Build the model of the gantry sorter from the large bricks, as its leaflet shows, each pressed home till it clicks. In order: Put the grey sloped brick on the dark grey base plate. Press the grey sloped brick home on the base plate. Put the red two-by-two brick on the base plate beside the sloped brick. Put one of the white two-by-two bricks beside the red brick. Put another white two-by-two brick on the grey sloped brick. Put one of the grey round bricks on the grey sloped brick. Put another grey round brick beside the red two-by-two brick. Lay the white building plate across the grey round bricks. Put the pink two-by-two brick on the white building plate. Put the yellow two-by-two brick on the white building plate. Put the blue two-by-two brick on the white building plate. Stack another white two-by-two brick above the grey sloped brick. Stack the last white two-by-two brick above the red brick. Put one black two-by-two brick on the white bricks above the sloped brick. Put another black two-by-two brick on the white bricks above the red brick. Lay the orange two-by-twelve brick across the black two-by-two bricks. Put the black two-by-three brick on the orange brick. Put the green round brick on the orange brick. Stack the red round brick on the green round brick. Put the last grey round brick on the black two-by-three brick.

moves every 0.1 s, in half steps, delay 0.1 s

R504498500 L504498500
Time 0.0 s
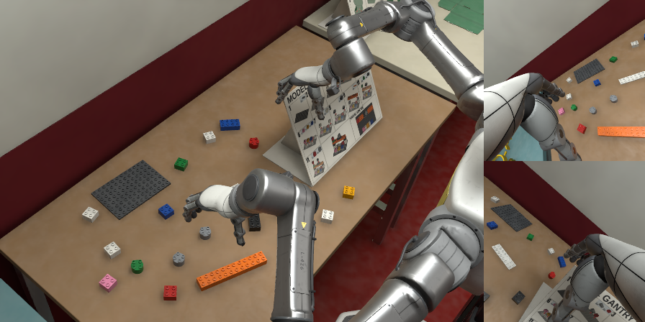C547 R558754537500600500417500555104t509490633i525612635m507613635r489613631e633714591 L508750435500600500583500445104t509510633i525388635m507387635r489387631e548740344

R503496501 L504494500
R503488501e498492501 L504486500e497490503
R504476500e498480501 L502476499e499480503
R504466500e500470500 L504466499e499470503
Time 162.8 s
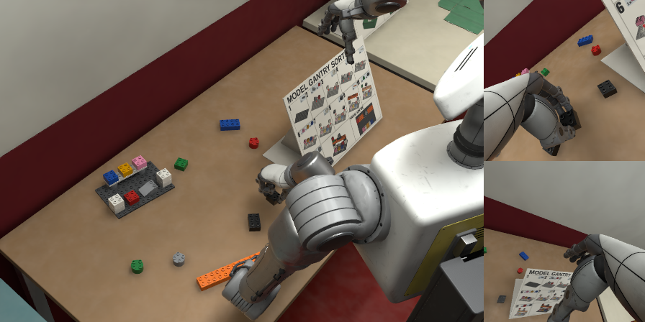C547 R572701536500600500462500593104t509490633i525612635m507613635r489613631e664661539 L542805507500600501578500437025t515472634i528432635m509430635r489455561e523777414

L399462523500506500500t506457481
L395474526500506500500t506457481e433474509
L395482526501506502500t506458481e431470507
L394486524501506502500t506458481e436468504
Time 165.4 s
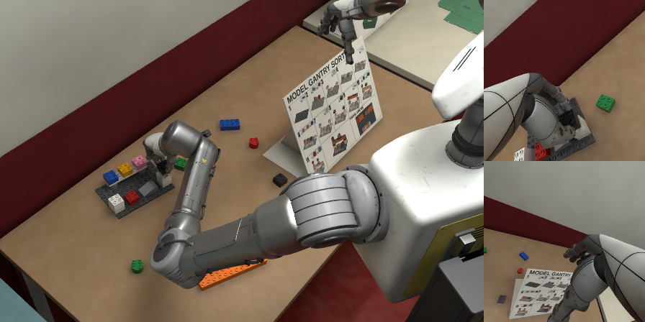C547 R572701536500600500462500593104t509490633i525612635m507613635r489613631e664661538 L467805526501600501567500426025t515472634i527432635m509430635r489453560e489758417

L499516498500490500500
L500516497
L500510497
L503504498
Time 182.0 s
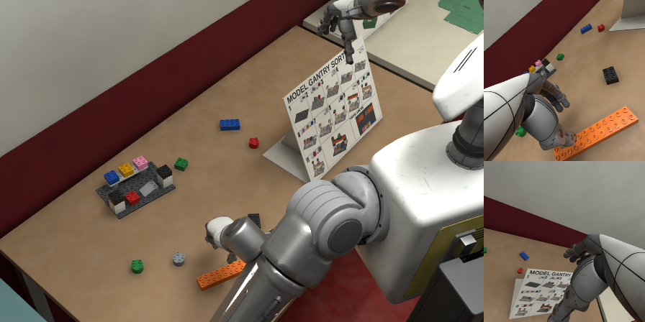C547 R572701536500600500462500593104t509490633i525612635m507613635r489613631e664661539 L516806453501600501548500412045t514480634i525419635m507419635r489457571e502754346

L516532491
L505518497
L502508499
hold
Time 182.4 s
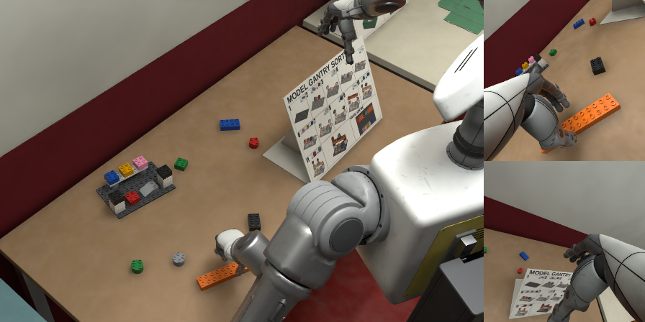C547 R572701536500600500462500593104t509490633i525612635m507613635r489613631e664661539 L519812452500600500548500412045t514480634i525419635m507419635r489457571e505755345

hold
hold
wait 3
L499498498
hold
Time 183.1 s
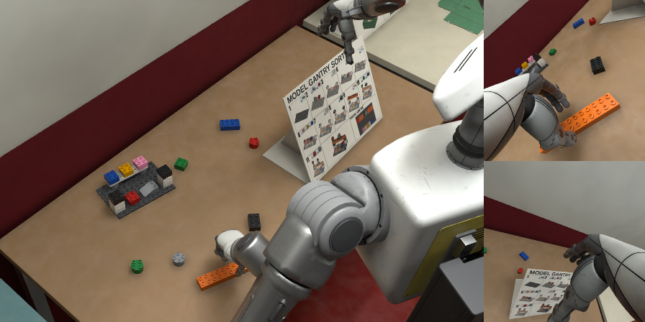C547 R572701536500600500462500593104t509490633i525612635m507613635r489613631e664661539 L519812452500600500548500412045t514480634i525419635m507419635r489457571e505755345

hold
hold
L503520500t501496500i500503500m499504500e500504507
L503542500t501494500i500505500m499505500e506508508
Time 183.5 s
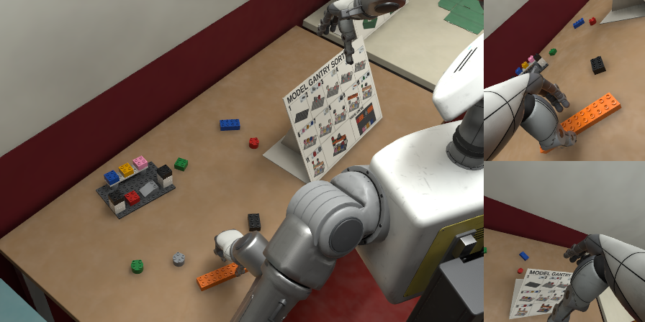C547 R572701536500600500462500593104t509490633i525612635m507613635r489613631e664661539 L518814452500600500548500412043t514479634i525419635m507420635r489457571e505755345

L502542499t501494500i500505500m500505500
L503532498t501495500i500505500m500505500
L503516498t501495500i500505500m500505500
Lt501495500i500505500m500505500
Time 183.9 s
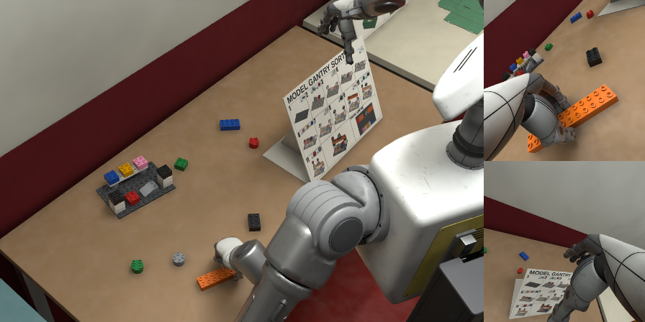C547 R572701536500600500462500593104t509490633i525612635m507613635r489613631e664661539 L519821452500600500548500412030t515472635i525426636m507426636r489457571e507757346

Lt500499500i500501500m500501500
Lt501483495i499507498m500507497r500500498
Lt503468487i498515495m499515493r500500497
Lt505458481i498521493m499520491r500500497
Lt505460482m499520491r500500497
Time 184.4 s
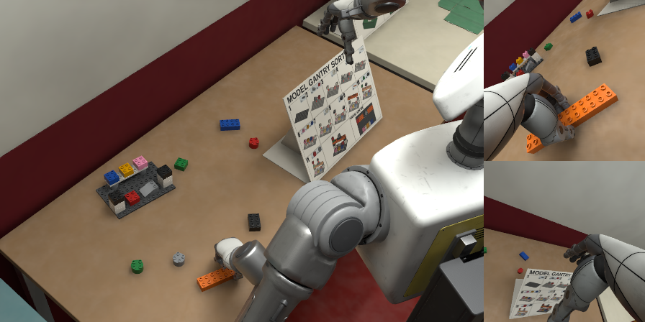C547 R572701536500600500462500593104t509490633i525612635m507613635r489613631e664661539 L519821452500600500548500412026t515469634i525427635m507427635r489457569e507757345

Lt505460482i497522493m499521491r500500497
Lt505460482r500500497
Lt505460481i497522492r500500497
L502494499t505460481r500499497
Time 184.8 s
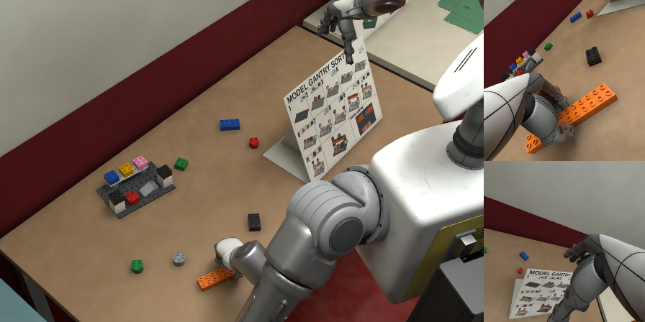C547 R572701536500600500462500593104t509490633i525612635m507613635r489613631e664661539 L519821452500600500548500412025t515469634i525428635m506428635r489457565e507757345

L500474500t504460481r500499497
L497450502t504460482
L487426512t504460482r500499498
L476412525498498501500t504460482e452488532
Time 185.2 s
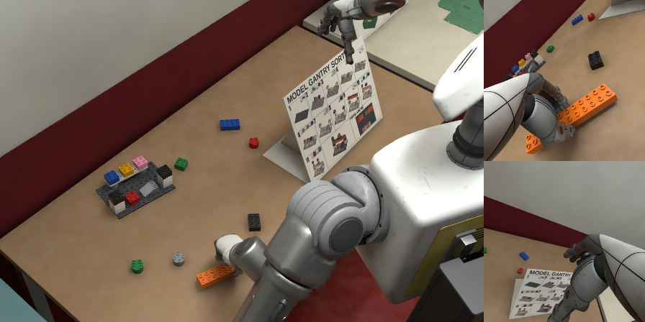C547 R572701536500600500462500593104t509490633i525612635m507613635r489613631e664661539 L518814452500600500548500412025t515469634i525428635m506428635r489456562e503755346

L459418539498496501500t504460481r500498499e442488549
L444430552500496500500t504460481e442490559
L434446562500494500500t504460482e443490565
L431462564500494500500t504460482e447490567
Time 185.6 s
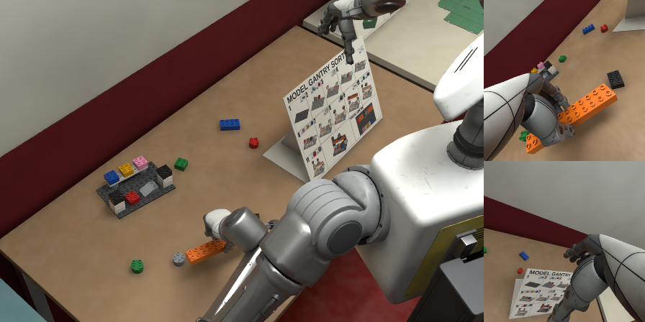C547 R572701536500600500462500593104t509490633i525612635m507613635r489613631e664661539 L507798462500600500550500413025t515469634i525428635m506428635r489454560e491752358

L426472568501494502500t504460482e453490568
L426478568501494502500t504460482e459490566
L426484568501494502500t504460482e466490566
L424488569501494502500t504460482e471492565
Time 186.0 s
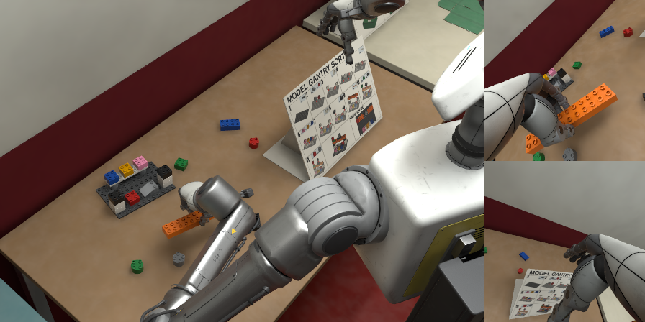C547 R571701536500600500462500593104t509490633i525612635m507613635r489613631e664661539 L491793477500600500554500416025t515469634i525428635m506428635r489453560e482750371

L424492569501494502500t503460482e475492565
L424496569501492502500t503460482e479494567
L424498569503492500500t503460482e483494569
L425502571503494500500t503460482
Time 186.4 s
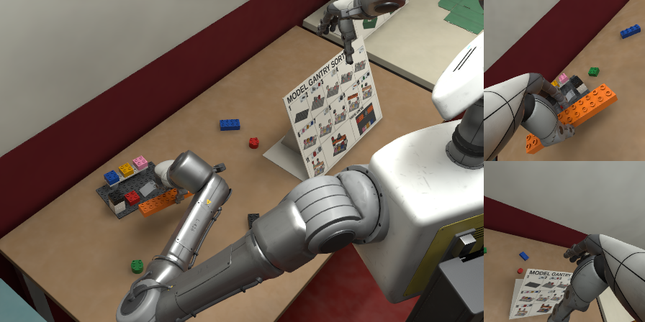C547 R572701536500600500462500593104t509490633i525612635m507613635r489613631e664661539 L474792493501600500558499419025t515469634i525428635m506428635r489453560e477748385

L425508571502494503500t503460482
L429514566502494503500t503460482
L442524554501494502500t503460482
L456530539t503460482
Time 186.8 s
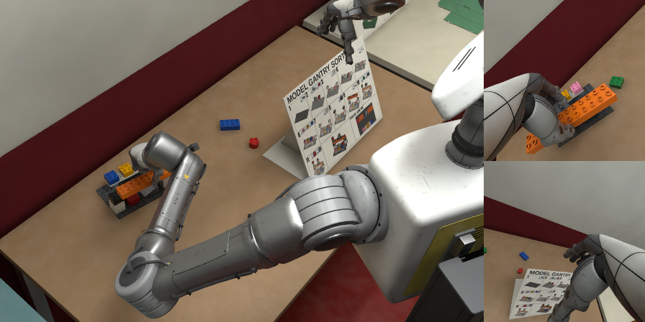C547 R571701536500600500462500593104t509490633i525612635m507613635r489613631e664661538 L459794506501600500561500421025t515469634i525428635m506428635r489453560e475747397

L476528522502498503500t503460482
L493522507t503460482
L502514499t503460482
Lt503460482
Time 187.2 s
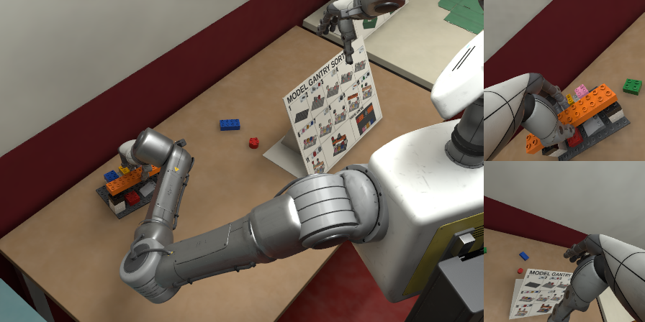C547 R571701536500600500462500593104t509490633i525612635m507613635r489613631e664661538 L452801512500600501563500422025t515469634i525428635m506428635r489453560e477749403

Lt502460482
L503498498t502460482
Lt502460482
Lt502460482
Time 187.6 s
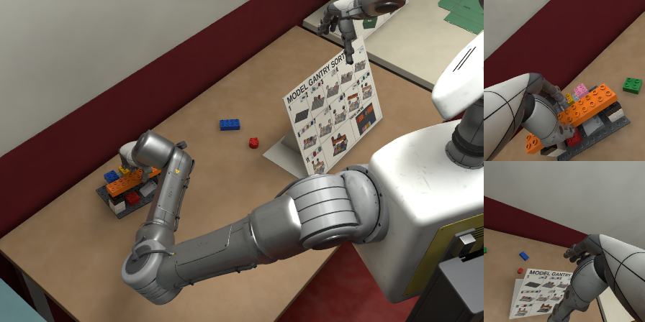C547 R572701536500600500462500593104t509490633i525612635m507613635r489613631e664661538 L452801512500600501563501422025t515469634i525428635m506428635r489453560e477749403

Lt502460482
L503496498t502460482
Lt502460482
Lt502460482
Lt502460482
Lt502460482
L504502499t502460482
L504512499500500497500t502460482
L503518498t501460482
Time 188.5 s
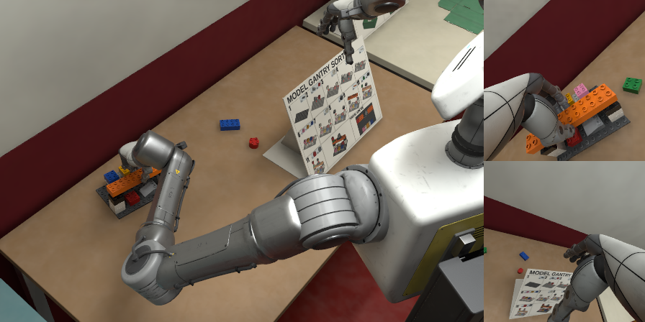C547 R572701536500600500462500593104t509490633i525612635m507613635r489613631e664661538 L452802512500600501563501422025t515469634i525428635m506428635r489453560e477749403

L502512499t501460482
L503506498t501460482
L504500495t501460482
Lt501460482
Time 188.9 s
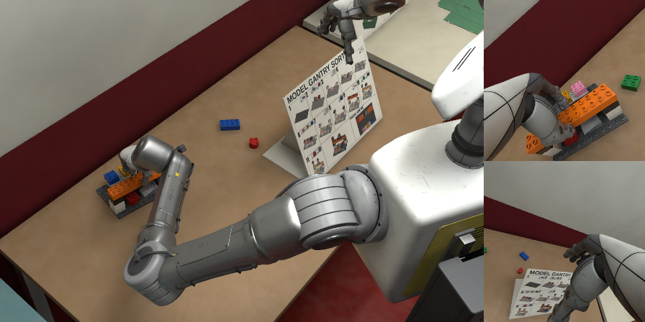C547 R572701536500600500462500593104t509490633i525612635m507613635r489613631e664661538 L452805512501600501563500422025t515469634i525428635m506428635r489453560e478750403

L506498501t501460482
L505498504t501460482
L502498506t501460482
L500498503t501460482
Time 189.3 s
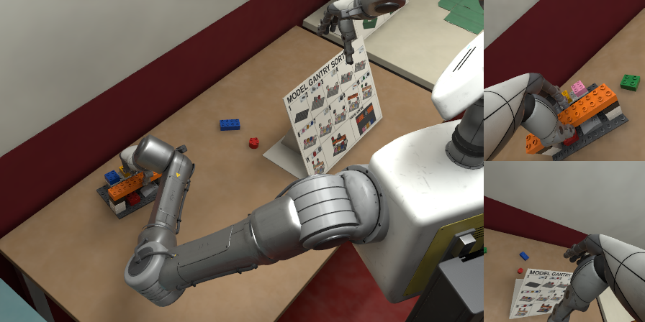C547 R572701536500600500462500593104t509490633i525612635m507613635r489613631e664661538 L453805512501600501563500422025t515469634i525428635m506428635r489453560e478750403

L498498497t501460482
L500498493t501460482
L507498493t500460482
L507498495t500460482
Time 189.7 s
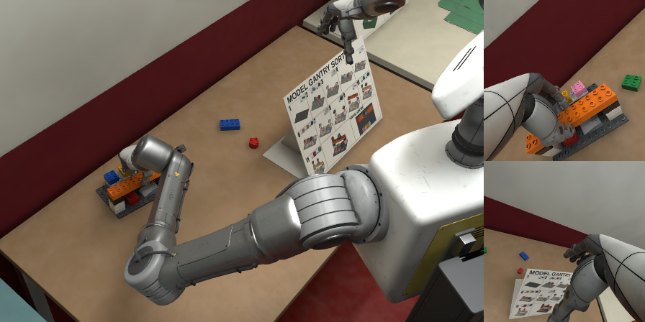C547 R572701536500600500462500593104t509490633i525612635m507613635r489613631e664661538 L452805512501600501563500422025t515469634i525428635m506428635r489453560e478750403

L500498503t500460482
Lt500460482
L503498500t500460482
L506500498t500460482
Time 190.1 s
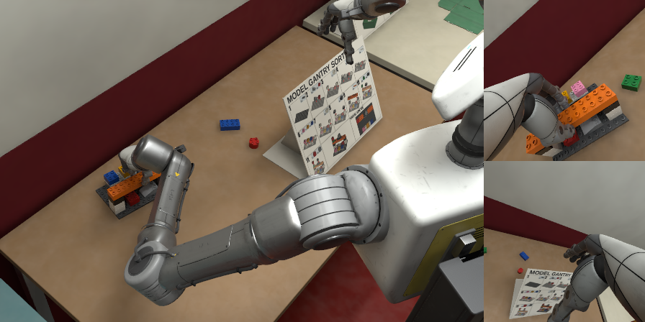C547 R572701536500600500462500593104t509490633i525612635m507613635r489613631e664661538 L452805512501600501563500422025t515469634i525428635m506428635r489453560e478750403

L503502498t500460482
L503504498t500460482
Lt500460482
Lt500460482
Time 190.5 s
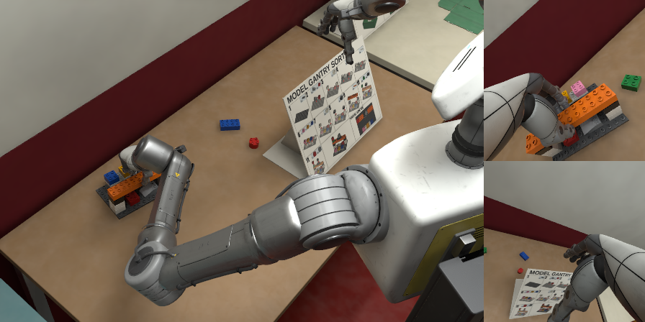C547 R572701536500600500462500593104t509490633i525612635m507613635r489613631e664661538 L452805512501600501563500422025t515469634i525428635m506428635r489453560e478750403

Lt500460482
Lt500460482
L503506498t499460482
L503514498t499460482
L505520497t499460482
L505528497t499460482e503504505
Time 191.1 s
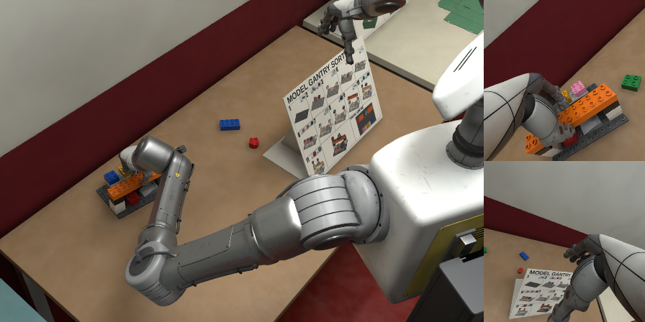C547 R572701536500600500462500593104t509490633i525612635m507613635r489613631e664661539 L452805512501600502563501422025t515469634i525428635m506428635r489453560e479751403

L505530497t505459481i498521493e503504505
Lt505459481e505506504
Lt505459481
L505524497t505459481
Lt505459481
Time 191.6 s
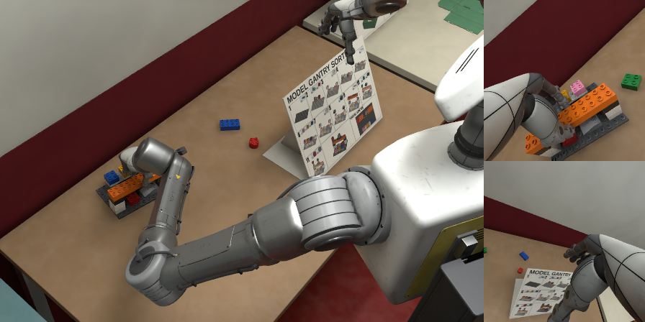C547 R572701536500600500462500593104t509490633i525612635m507613635r489613631e664661539 L452806512500600502563501422025t515469634i525428635m506428635r489453560e478750404

L504518495t502478493i499511497m500510496
L505504497t500499500i500500501m500501500
L505498497t500501500i500499500m499500500
L505498497m499500500
L504496495t500500499
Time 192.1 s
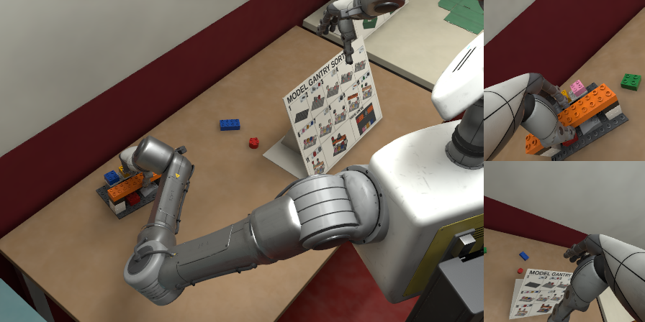C547 R571701537500600500462500593104t509490633i525612635m507613635r489613631e664661538 L452806512501600501563500422029t515472634i525426635m505427635r489453560e478750403

L504494495i500499500m501499500
L503490498t499504500i500496500m501495500
L502484499t498509500i500490500m501490500r500502505
L504472499500502500500t498511500i500489500m501489500
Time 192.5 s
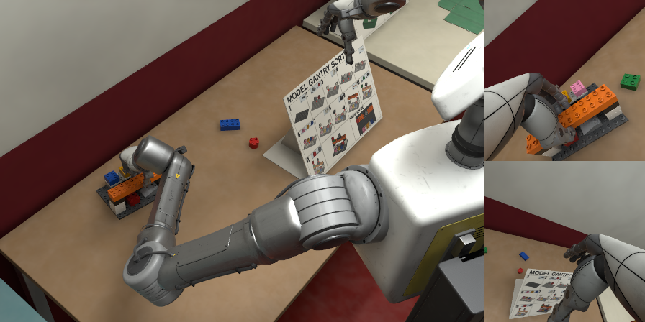C547 R572701536500600500462500593104t509490633i525612635m507613635r489613631e664661538 L452804512501600501563500422039t514476634i526421635m506421635r489454562e478750403

L509456499t498510500i500489500m500490500r500501506
L525440494500504500500t499507500i500493500m500493500r500501506
L551432486500510500500i500497500m500497500r500501505
L574436479500516500500
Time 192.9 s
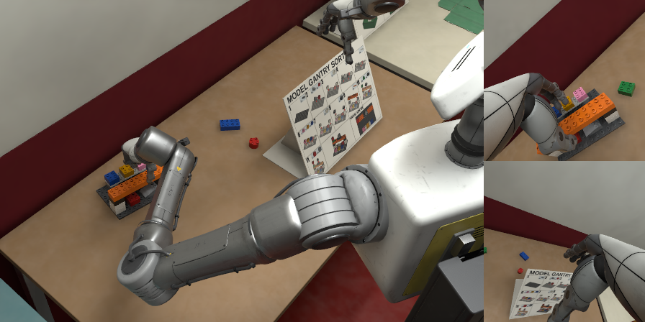C547 R571701536500600500462500593104t509490633i525612635m507613635r489613631e664661538 L458793511501600501560501420060t513486634i526410635m507410635r490456570e475746400

L591452476500518500500i500501500
L599470473497520500500r500500501
L602484474497520500500
L605490474497522500500e506508491
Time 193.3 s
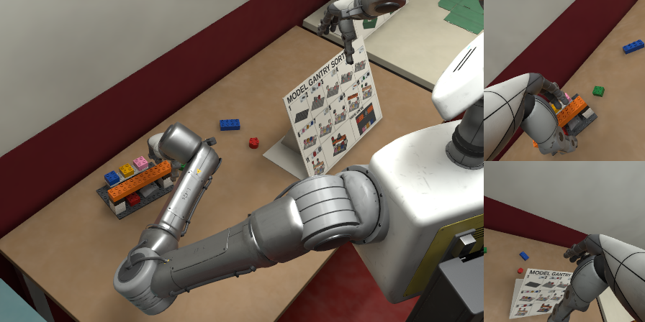C547 R572701536500600500462500593104t509490633i525612635m507613635r489613631e664661538 L478785505500600501548501412060t512487634i526411635m507411635r490456571e475747395

L606496473499522498500e508510494
L606500473499522498500e513516498
L606504473499520498500e520522500
L603510473500520500500
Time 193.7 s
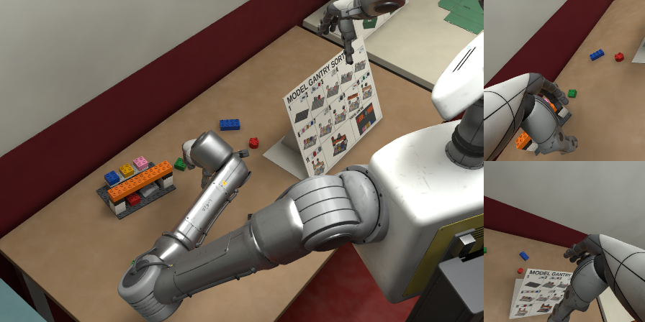C547 R572701536500600500462500593104t509490633i525612635m507613635r489613631e664661538 L500785500500600501534501406060t512487634i526411635m507411635r490456571e478750394

L603516473498522501500
L602524474497522500500
L597536475499520498500
L585552478499516498500
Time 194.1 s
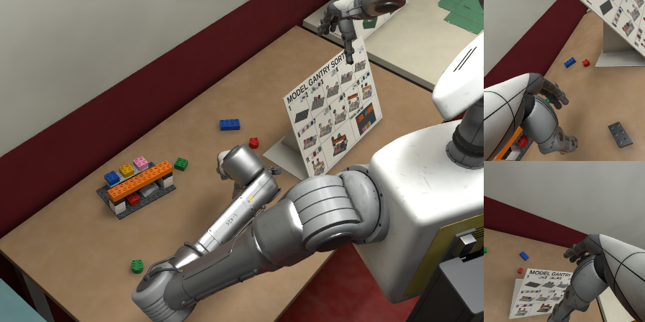C547 R572701536500600500462500593104t509490633i525612635m507613635r489613631e664661539 L519790495500600500520500402060t512487634i526411635m507411635r490456571e483755393

L570568482500514500500
L550576487500510500500e530524486
L530572491500506500500
L514556495
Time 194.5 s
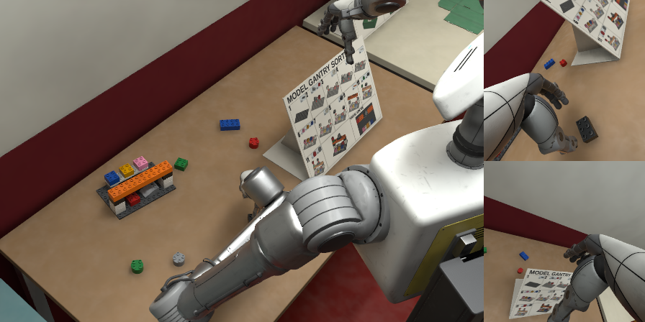C547 R572701536500600500462500593104t509490633i525612635m507613635r489613631e664661539 L533806492499600500511500401060t512487634i526411635m507411635r490456571e492763390

L505538497500502497500
L500520497
hold
hold
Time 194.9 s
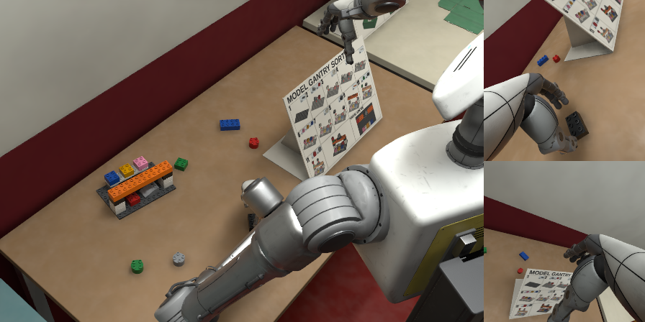C547 R572701536500600500462500593104t509490633i525612635m507613635r489613631e664661539 L533812492500600500510500401060t512487634i526411635m507411635r490456571e494764389

L502498499
hold
hold
hold
L500500500
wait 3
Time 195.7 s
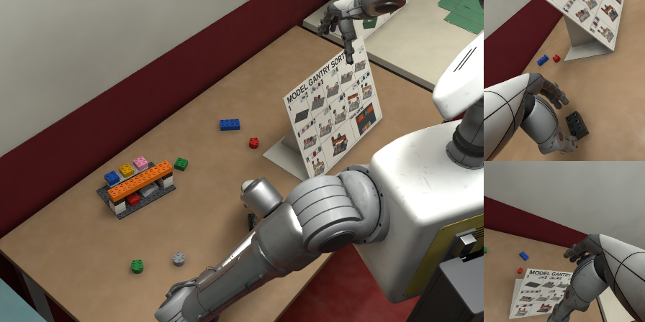C547 R572701536500600500462500593104t509490633i525612635m507613635r489613631e664661538 L533812492500600500510500401060t512487634i526411635m507411635r490456571e494764389

L500520497t501496500i500503500m500503500
L500540497t501495500i500505500m500505500
L502540496i500505500m500505500
L503530498t501496500i500505500m500505500
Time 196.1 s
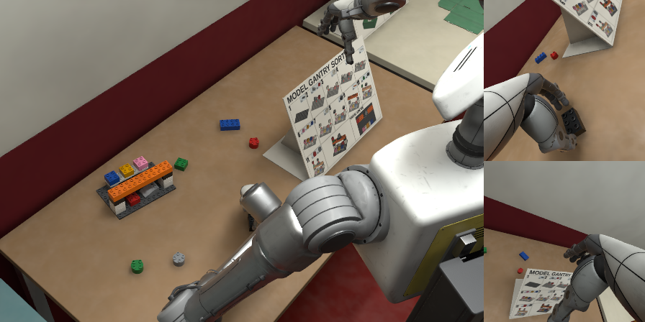C547 R572701536500600500462500593104t509490633i525612635m507613635r489613631e664661538 L533819492500600500510500401051t513483634i526416635m507415635r490456571e496766387

L502516499i500505500m500505500
Lt500497500i500505500m500505500
Lt500501500i500505500m500505500
Lt500493499i500503499m500503499r500500499
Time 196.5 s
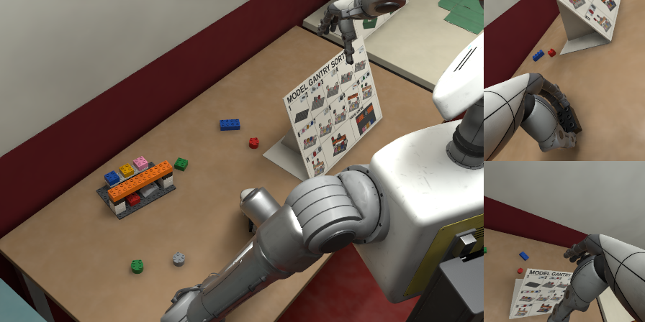C547 R572701536500600500462500593104t509490633i525612635m507613635r489613631e664661538 L533821492500600500510500401045t513481634i526420636m507420635r490456571e497766387

Lt502475495i499510498m500509497r500500497
Lt504459488i498517496m499516494
Lt504458486i498520495m499519493r500500497
Lt505458485i498523494m499522493r500500497
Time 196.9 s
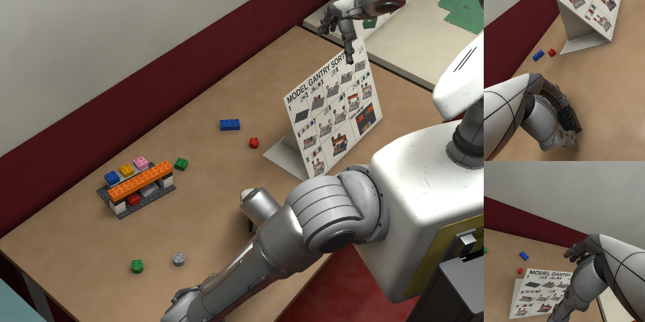C547 R572701536500600500462500593104t509490633i525612635m507613635r489613631e664661539 L533821492500600500510500401041t514478634i526421635m506420635r490456568e497766387

Lt504458485r500500497
Lt504458484m499522492r500500497
L502494499t504458484r500499497
L499474498t504457484r500499497
